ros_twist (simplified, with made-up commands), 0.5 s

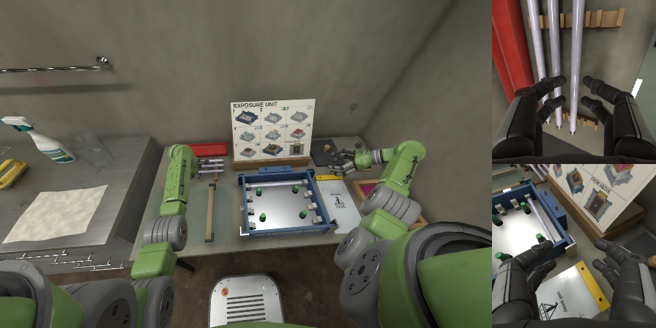R 565 -456 170, 38 66 -64, 86 -50 0, 62, tips 18 -39 146, 18 39 147, -18 39 147, -18 -39 147. L 666 219 51, 37 1 -93, -93 -1 -38, 24, tips 19 20 146, 18 -20 146, -18 -20 146, -18 19 146. Base. Camera 110 -8 771, 63 -5 -78, -8 -100 0

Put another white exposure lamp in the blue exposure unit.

right_twist: {linear: {x: 0.000, y: 0.000, z: 0.000}, angular: {x: 0.00, y: 0.00, z: 0.00}}
right_gripper: {position: 0.062}
right_thumb: {thumb_x: 0.000, thumb_y: 0.000, thumb_z: 0.000}
right_index: {index_x: 0.000, index_y: 0.000, index_z: 0.000}
right_middle: {middle_x: 0.000, middle_y: 0.000, middle_z: 0.000}
right_ring: {ring_x: 0.000, ring_y: 0.000, ring_z: 0.000}
left_twist: {linear: {x: 0.016, y: 0.002, z: -0.047}, angular: {x: 0.00, y: 0.00, z: -0.02}}
left_gripper: {position: 0.016}
left_thumb: {thumb_x: 0.000, thumb_y: -0.007, thumb_z: 0.000}
left_index: {index_x: 0.000, index_y: 0.008, index_z: 0.001}
left_middle: {middle_x: 0.000, middle_y: 0.008, middle_z: 0.000}
left_ring: {ring_x: 0.000, ring_y: -0.009, ring_z: 0.000}
cmd_vel: {linear: {x: 0.000, y: 0.000}, angular: {z: 0.000}}
